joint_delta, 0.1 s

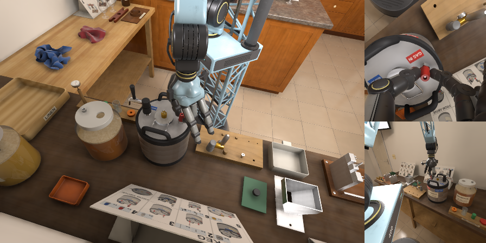R joints -23 25 30 118 -17 42 -37, 431 421 247, 0 1 -100, -20 98 1, 14, tips 0 -20 175, 30 115 165, 0 17 177, -30 114 166. Torso joints 559. Base. Camera 665 782 763, -34 -51 -79, -88 47 7

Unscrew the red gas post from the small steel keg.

R550516563496458514281486t500516494i500492505m500476489r500492505 B500500500
